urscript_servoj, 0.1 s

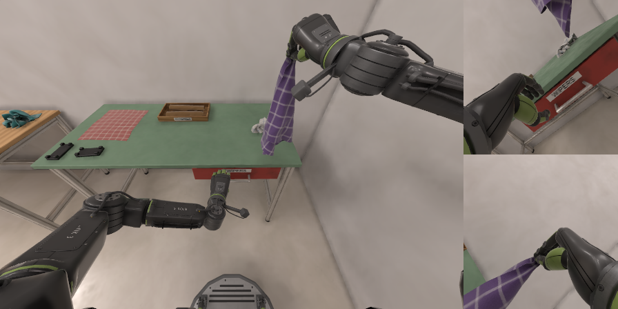R joints 114 55 -92 116 24 -46 58, 588 -163 1347, 87 1 -50, 44 45 78, 0, tips 14 44 124, 21 49 125, 3 52 126, -13 47 121, -27 49 109. L joints 54 24 -103 99 -26 -77 101, 514 28 855, 60 0 -80, -79 14 -59, 38, tips 15 -22 124, 21 -74 125, 4 -76 125, -12 -76 122, -27 -78 109. Torso joints 479. Base. Head 0 45. Camera 105 -1 1450, 71 0 -71, 0 -100 0
servoj([1.9863, 0.9642, -1.6091, 2.0197, 0.4125, -0.7993, 1.0039]) # right
rq_move(255) # right
set_thumb([0.014, 0.044, 0.124]) # right
set_index([0.021, 0.049, 0.125]) # right
set_middle([0.003, 0.052, 0.126]) # right
set_ring([-0.013, 0.047, 0.121]) # right
set_little([-0.027, 0.049, 0.109]) # right
servoj([0.9426, 0.4152, -1.7943, 1.7299, -0.4546, -1.3357, 1.7628]) # left
rq_move(153) # left
set_thumb([0.015, -0.022, 0.124]) # left
set_index([0.021, -0.074, 0.125]) # left
set_middle([0.004, -0.076, 0.125]) # left
set_ring([-0.012, -0.076, 0.122]) # left
set_little([-0.027, -0.078, 0.109]) # left
set_torso([0.479])
set_base([0.000, 0.000, 0.0000])
set_head([-0.0010, 0.7857])

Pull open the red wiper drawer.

servoj([1.9861, 0.9645, -1.6089, 2.0196, 0.4120, -0.7982, 1.0041]) # right
set_thumb([0.019, 0.073, 0.109]) # right
set_index([0.019, 0.033, 0.118]) # right
set_middle([0.005, 0.043, 0.121]) # right
servoj([0.8662, 0.2871, -1.8069, 1.5149, -0.6037, -1.3586, 1.8960]) # left
rq_move(145) # left
set_thumb([0.015, -0.019, 0.124]) # left
set_index([0.021, -0.075, 0.125]) # left
set_middle([0.004, -0.075, 0.126]) # left
